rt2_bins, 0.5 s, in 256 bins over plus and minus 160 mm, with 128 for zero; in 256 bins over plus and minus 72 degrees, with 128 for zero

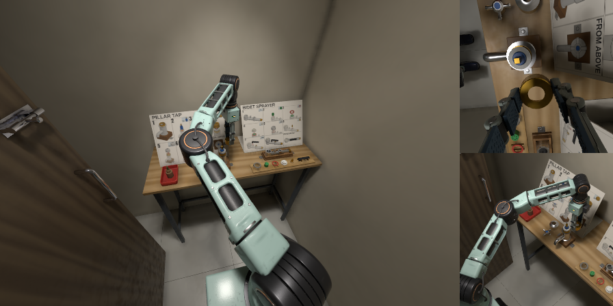R 658 -15 183, 0 0 -100, 98 18 0, 47. Base. Camera 2 118 673, 73 -15 -67, -20 -98 0

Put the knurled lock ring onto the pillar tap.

0 114 156 140 128 128 163 185 128 128 128
